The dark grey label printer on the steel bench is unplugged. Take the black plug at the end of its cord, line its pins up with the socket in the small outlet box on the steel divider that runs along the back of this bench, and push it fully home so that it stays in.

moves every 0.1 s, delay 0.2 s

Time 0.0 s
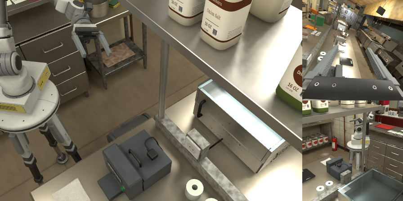C552 R458656423543507410416467457080e355626509

hold
R500502500
R500508500e500508500
R500516500e500516500
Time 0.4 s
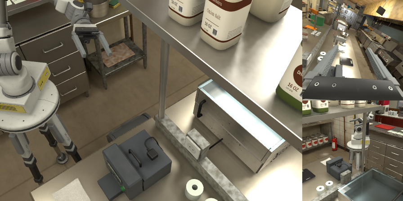C552 R458656423543507410416467457080e355626509

R500523500e500522500
R500527500e502524502
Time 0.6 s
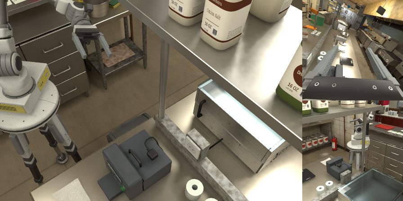C552 R458658423543507410416467457080e355627509

R500526500e502524502
R500523500e500522501
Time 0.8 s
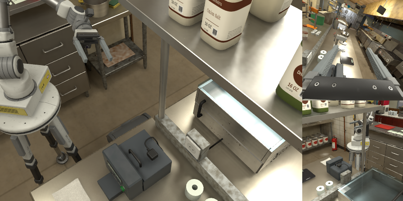C552 R458663423543507410416467457080e355631509

R500521500e499521499
R500522500e500522499
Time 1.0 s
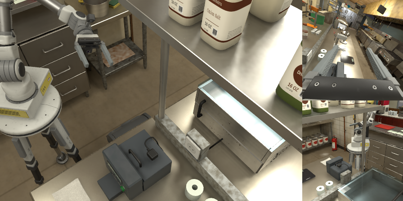C552 R458668423543507410416467457080e355636510

R500523500e500523500
R500523500e500523500
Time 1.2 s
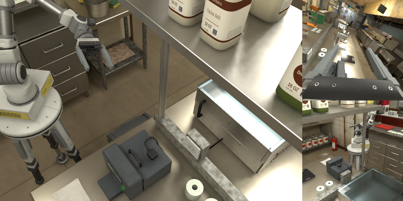C552 R458673423543507410416467457080e355640510

R500522500e500523500
R500518500e498521498
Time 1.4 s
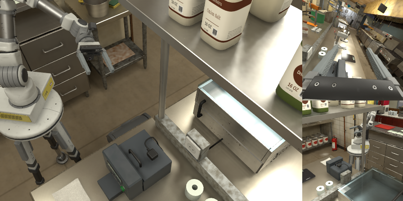C552 R458678423543507410416467457080e355645510

R500511500e497516497
hold
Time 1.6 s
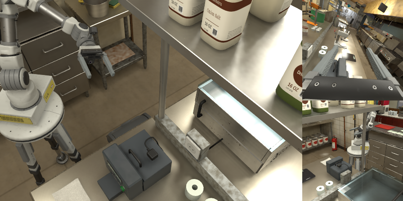C552 R458682423543507410416467457080e355650510

R500501500
hold
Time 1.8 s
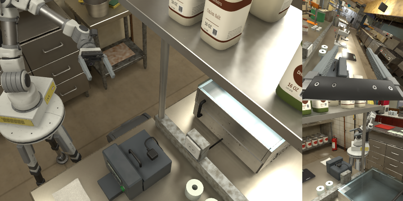C552 R458684423543507410416467457080e355653509

hold
hold
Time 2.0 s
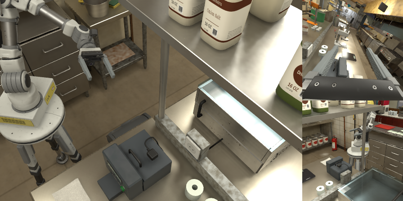C552 R458684423543507410416467457080e354654509

hold
R501499500500500499500
R502497500502501497500
R504494499504501494500
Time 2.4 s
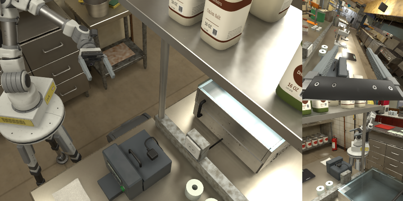C552 R458684423543507410416467457080e355654509

R506491499506502490500e505502503
R509488499507502486500e508505506
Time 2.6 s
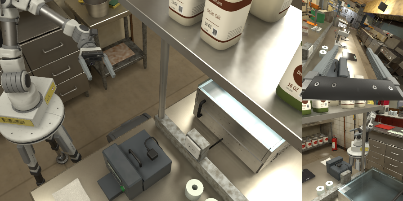C552 R459683423543507410415470457080e355654509

R512484500509503483500e510505506
R515480499511503480500e512503503
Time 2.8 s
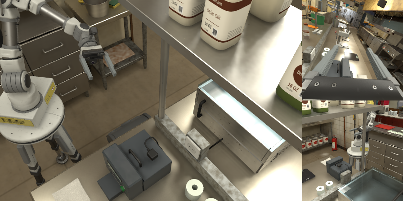C552 R460681423542508410412479457080e356654509

R518477500513502477500e513502501
R523473502515501475500e513500497
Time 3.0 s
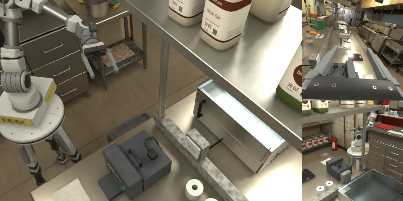C552 R463678422541509409409493458080e358655510

R525470501516498476500e510494488
R525468497515495482500
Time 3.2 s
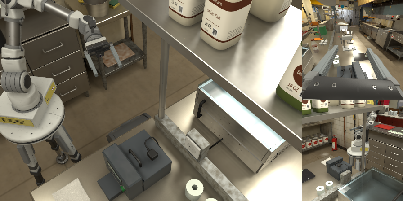C552 R467673423542510410409512460080e360655510

R520471492509492492500
R516473488502489502500e490480460
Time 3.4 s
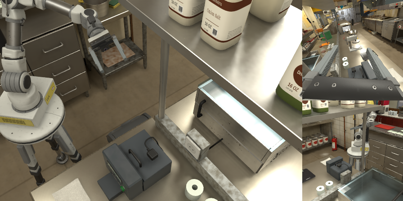C552 R472666423545513412413531461080e363654508

R515474485493485509500e487480455
R517473480485482513500e487482452
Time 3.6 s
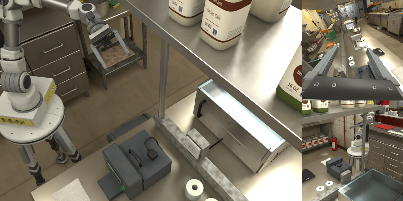C552 R476661421550516415417536458080e362650502

R521473480478480516500e490485454
R523478484475479517500e493489459
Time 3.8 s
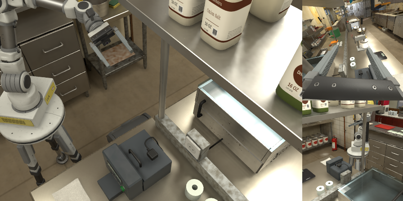C552 R479655418558516420420527447080e360646493

R524484487472479518500e496492463
R524493490471479518500e498495466
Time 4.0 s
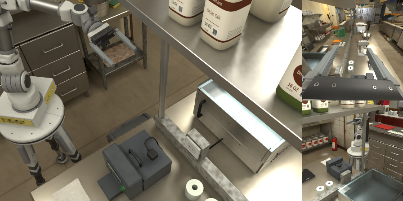C552 R483650414567511427426508433080e358643483

R524503493471479520500e500497467
R522514495470479522500e502499467
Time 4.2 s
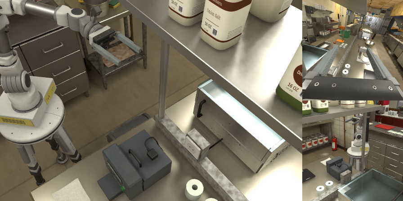C552 R488647411576507436437485424080e357641475

R521524497470478523500
R520536499470478524500
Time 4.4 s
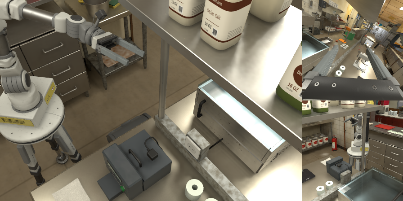C552 R493648410584506446452461421080e357641468

R517547499470478525500
R513556500471477526500
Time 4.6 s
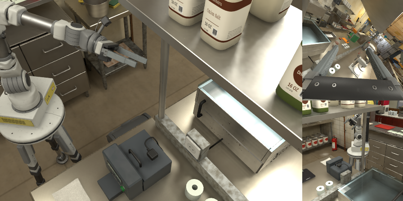C552 R497654409590511458472439426080e357641462

R508564499472477527500
R503569498473477527500e515506472
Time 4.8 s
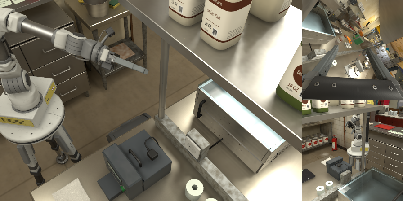C552 R500664409593519468495421438080e359641454

R498572495474477527500e516507472
R493572490475478527500e516509473
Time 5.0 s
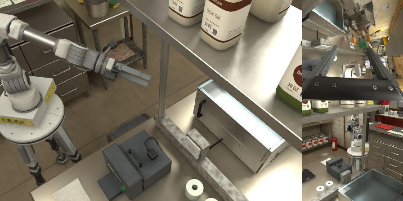C552 R501677409592532478520412456080e361642449

R491569489476479526500e518510476
R488565485477480524500
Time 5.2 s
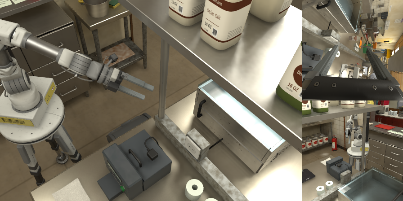C552 R501692407588545486542412477080e364643443

R487560482479481523500
R486555480480483522500
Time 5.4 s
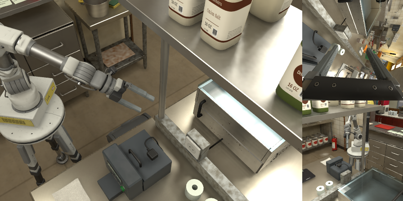C552 R499706405580558489559419499080e368646438

R486550478481484521500
R486544477483486519500
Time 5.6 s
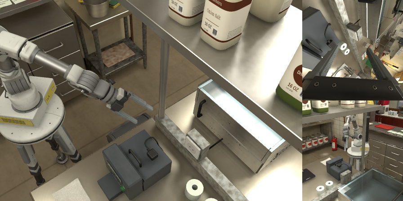C552 R496718401572569490569430518080e372648433

R488538477485488517500
R489533478486489515500e516511489
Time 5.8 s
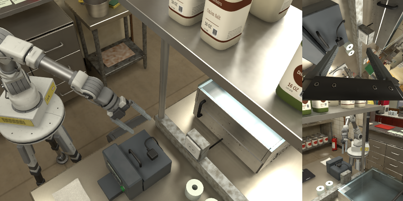C552 R493728397563577488575444534080e376650431

R490527480487490513500
R491522481489492512500
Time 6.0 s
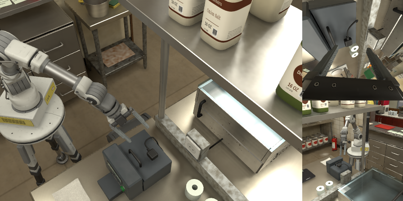C552 R491735392554582485578457546080e380652429

R493517486491494510500
R495513489494495508500
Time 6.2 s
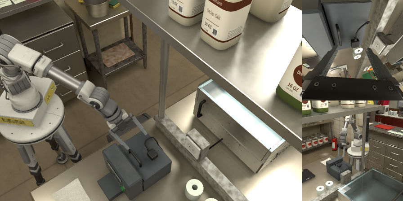C552 R489740388548586481578468555080e382654426

R496508492496497505500
R498504495
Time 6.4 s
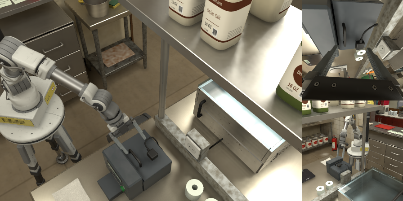C552 R488744385543587478577477559080e385656426

hold
R500500499499500500500
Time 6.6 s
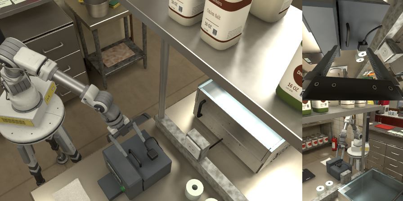C552 R487745384541588477577480561080e386656425

R500500500
hold
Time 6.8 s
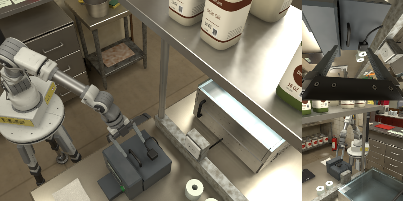C552 R487745384541588477577481561080e387657425

R500500501500500500460
R499502501500500501460
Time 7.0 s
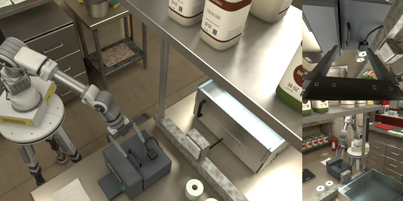C552 R487745384541588476577481561080e387656426

R498505501499500503460
R497510501497501505462
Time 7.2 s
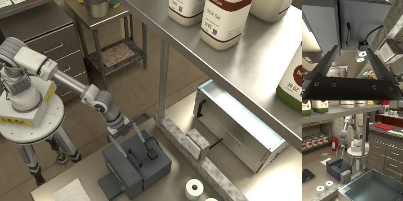C552 R487745384541588476577481562073e387656426

R498514500496501507500
R499516498495502508500
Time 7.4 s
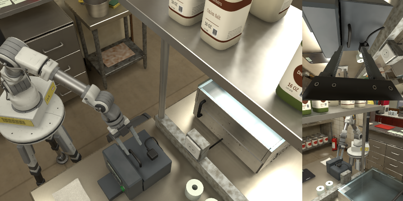C552 R486747384539589475577484562044e387657426

R500516495495502508500
R501516495496501506500
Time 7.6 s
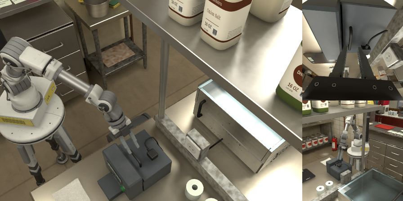C552 R486750384534590472578490561028e390657427

R502514495497501504500
R503513495
